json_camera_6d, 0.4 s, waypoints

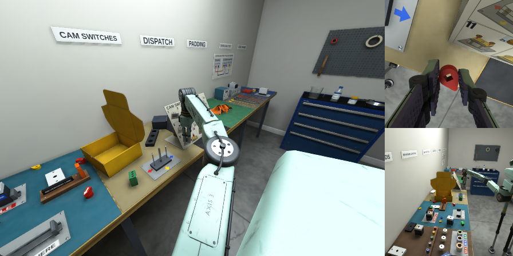R -24 56 747, 0 87 50, 33 -47 82, 24. Base. Camera 523, 0 -87 -50
{"arm": {"position": [-0.024, 0.056, 0.747], "rotation": [-0.945, -0.160, 0.285, 0.327, -0.471, 0.820], "gripper": 0.024}, "base": [0.000, 0.000, 0.000]}

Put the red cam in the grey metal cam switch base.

{"arm": {"position": [-0.059, 0.045, 0.711], "rotation": [-0.591, -0.400, 0.700, 0.806, -0.297, 0.511], "gripper": 0.021}, "base": [0.000, 0.000, 0.000]}
